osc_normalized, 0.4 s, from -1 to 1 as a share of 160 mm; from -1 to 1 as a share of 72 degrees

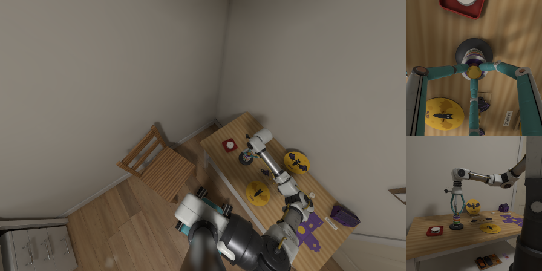R 533 -39 114, 0 1 -100, 68 -73 -1, 22, tips 0 -18 198, 15 8 199, -14 8 198. Base. Camera 31 29 1213, 36 24 -90, 54 -84 0

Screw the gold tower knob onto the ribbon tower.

[-0.001, 0.004, 0.000, -0.004, -0.004, -0.297, 0.93, 0.000, 0.000, 0.000, 0.000, 0.000, 0.000, 0.000, 0.000, 0.000, 0.000, 0.000, 0.000]
